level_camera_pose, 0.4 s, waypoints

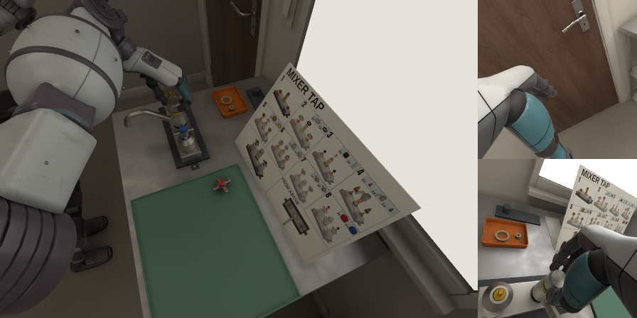R -181 473 481, -1 100 2, 98 1 -19, 30, tips 22 32 153, 35 83 155, 8 84 154. L -435 414 996, 0 100 0, -91 0 -41, 119, tips 22 14 152, 30 -130 154, 6 -130 154. Base. Camera 618, 2 85 52, 100 -2 0
R455618370499600502598501481030t500500500i500500500m500500500 L391604499500600500409500459119t500500500i500500500m500500500 B500500500

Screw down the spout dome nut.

R455618370499600501543501410016t502521494i498488497m500490496
